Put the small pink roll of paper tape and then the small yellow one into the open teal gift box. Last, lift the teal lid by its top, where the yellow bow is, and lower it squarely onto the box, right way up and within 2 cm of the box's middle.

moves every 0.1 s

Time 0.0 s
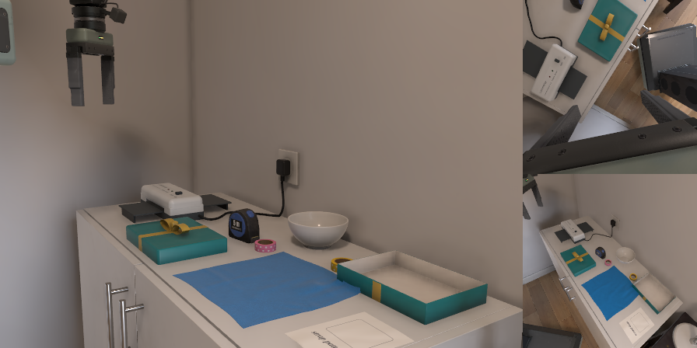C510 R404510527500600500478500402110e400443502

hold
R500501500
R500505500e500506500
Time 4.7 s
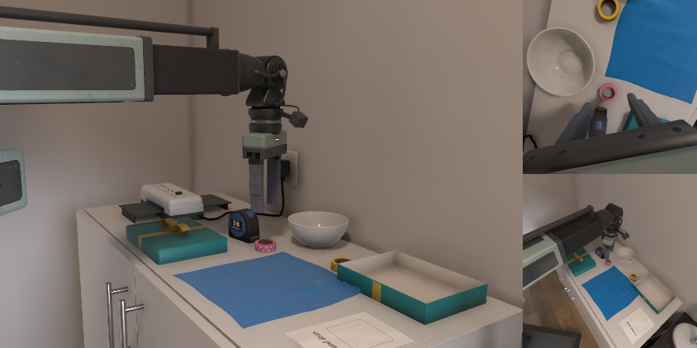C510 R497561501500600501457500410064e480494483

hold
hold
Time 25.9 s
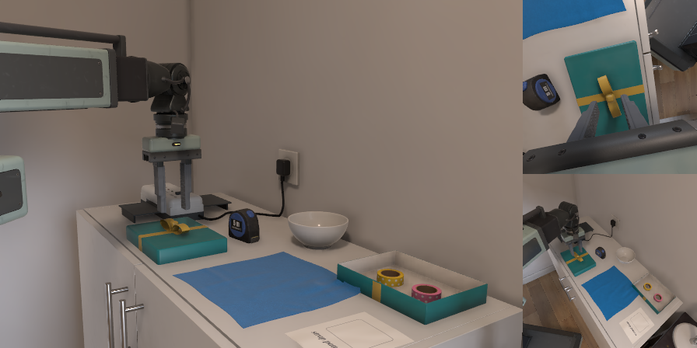C510 R449564509500600500416501446041e437497486

hold
R500501500
R500506500e501506500
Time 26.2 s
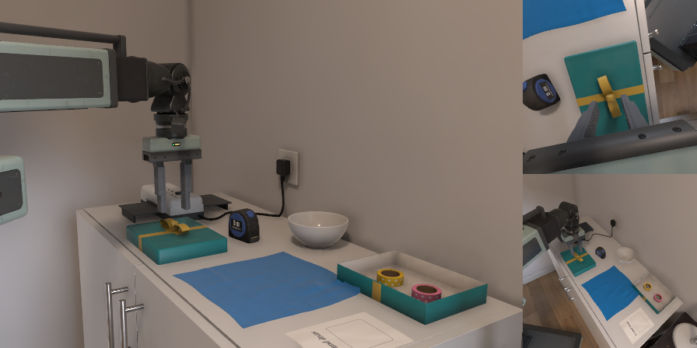C510 R449564509500600501416501446041e437497486

R500513500e501513500
R500520500e501519500
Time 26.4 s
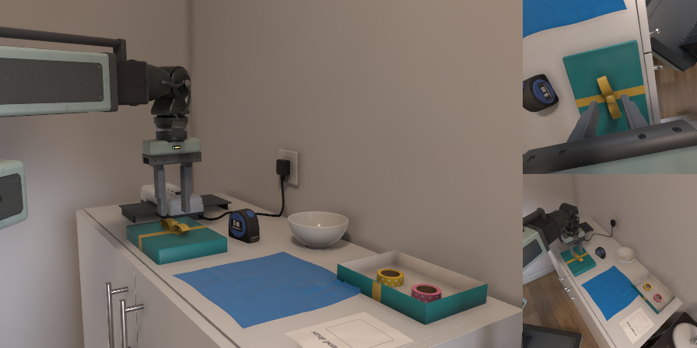C510 R449567509500600501416501446041e437500486

R500523500e501522500
R500519500e501520501
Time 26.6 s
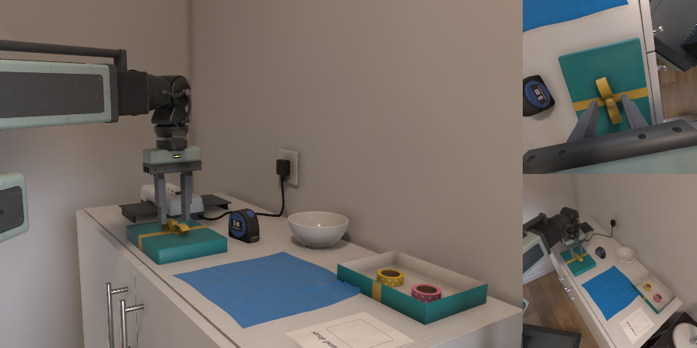C510 R449571509500600501416501446041e437504486

R500511500e501511501
hold
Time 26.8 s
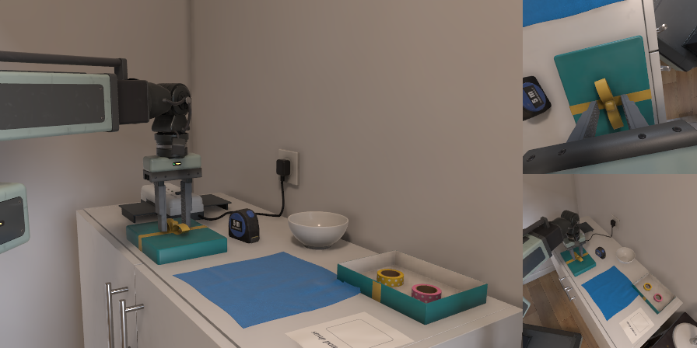C510 R449574509500600501416501446041e437507486

hold
R500499500500501500471
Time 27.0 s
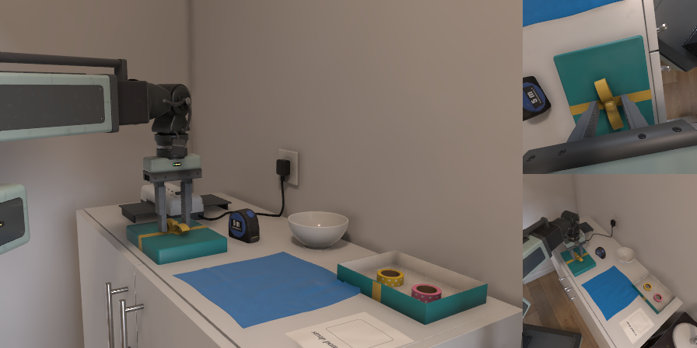C510 R449574509500600501416501446041e437507486

hold
hold
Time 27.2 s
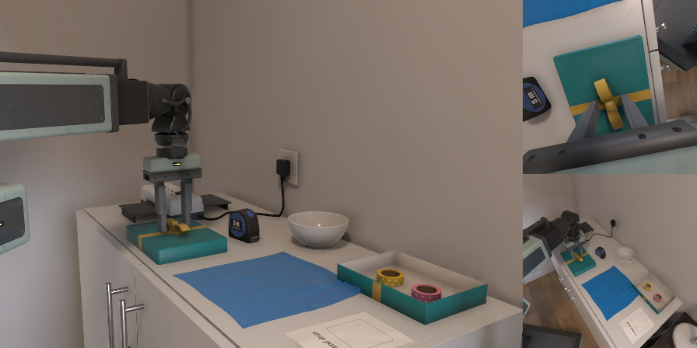C510 R449574509500600501415501447030e437507486

hold
hold
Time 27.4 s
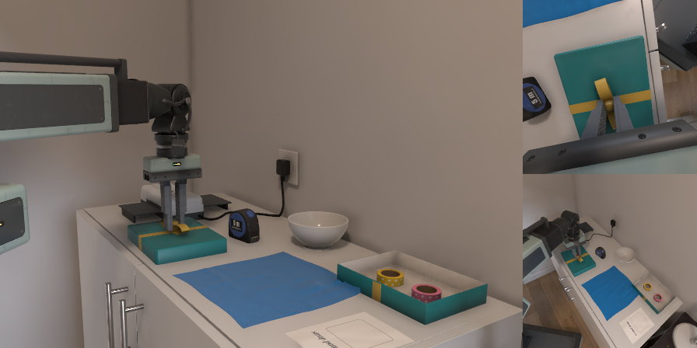C510 R449574509500600501415501447015e437507486

hold
R500499500
R500494500e501494500
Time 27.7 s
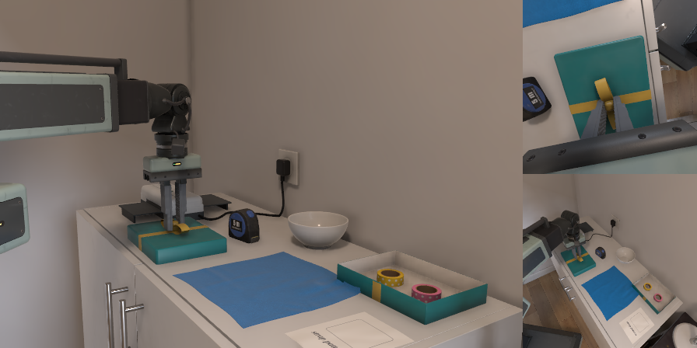C510 R449574509500600501415501447015e437507486

R500486500e501486500
R500478500e501480500
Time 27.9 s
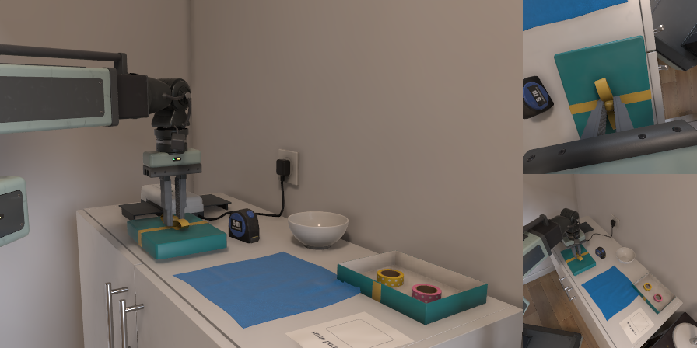C510 R449571509500600501415501447015e437505486

R500472500e501477500
R500470500e501476500
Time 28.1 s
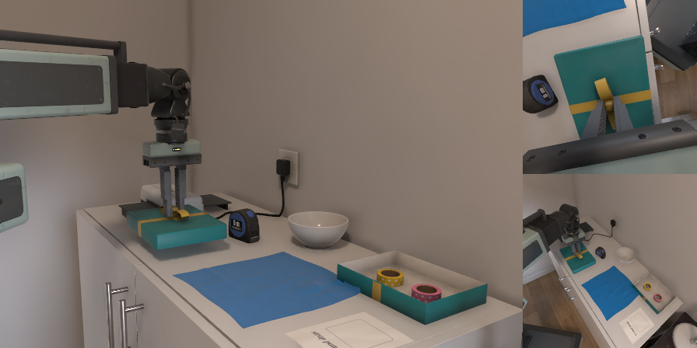C510 R449565509500600501415501447015e437500486

R500470500e501477500
R500470500e501477500
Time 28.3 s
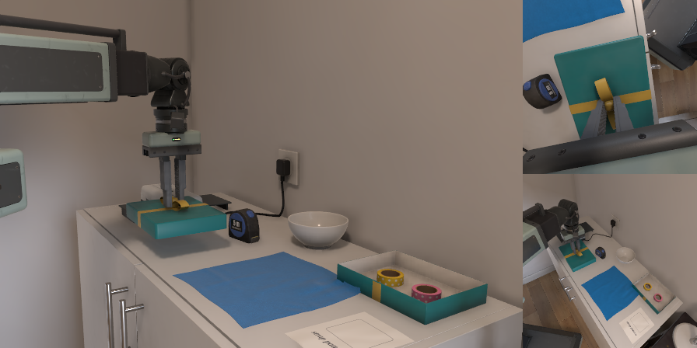C510 R449560509500600501415501447015e437495486

R500471500e501477500
R500475500e501477500
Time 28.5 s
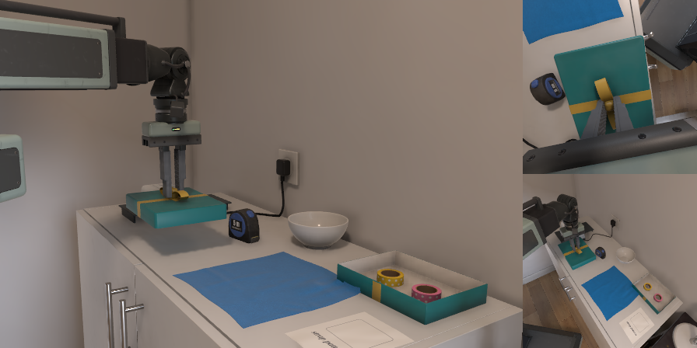C510 R449555509500600501415501447015e437490486

R500483500e501483500
hold
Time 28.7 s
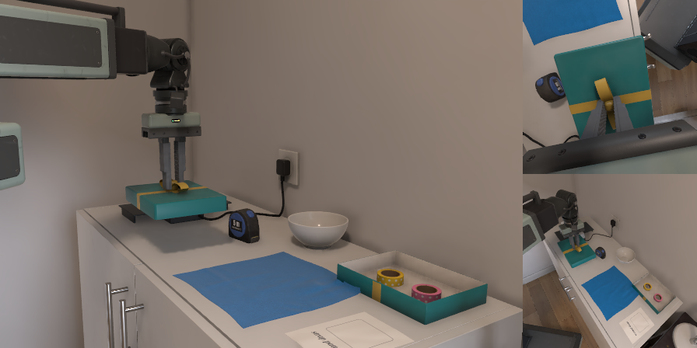C510 R449552509500600501415501447015e437485486

hold
hold
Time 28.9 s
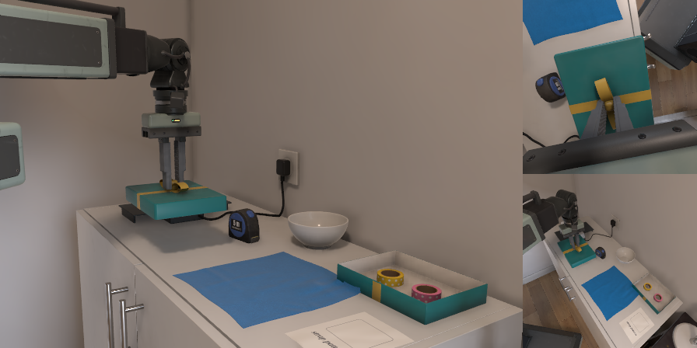C510 R449552509500600501415501447015e437485486

hold
hold
R506500496
